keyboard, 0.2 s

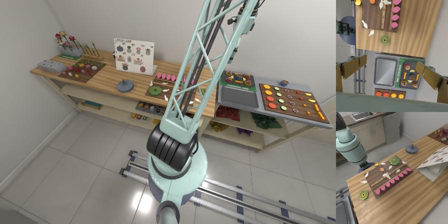R 435 428 800, 0 100 0, 31 0 95, 176. Base. Camera 745, 0 81 58, 100 0 0

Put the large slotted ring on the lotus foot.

-
